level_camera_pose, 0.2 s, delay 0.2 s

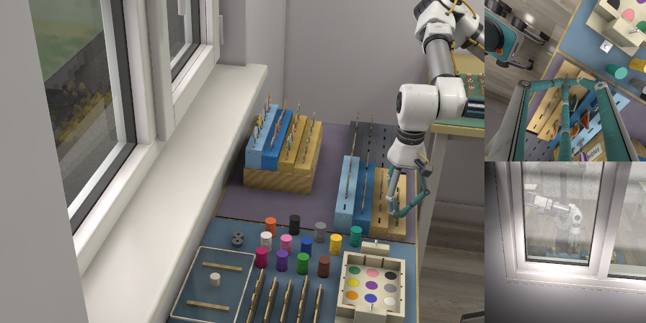R 367 907 1183, 0 100 -1, -98 0 22, 0, tips 0 -8 198, 4 3 198, -5 3 198. Base. Camera 937, 0 54 84, 100 0 0
R592727546500600499402500522000t500500500i500500500m500500500 B500500500

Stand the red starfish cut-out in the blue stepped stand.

R592728546498600497403499525006t500512496i485491493m514491494
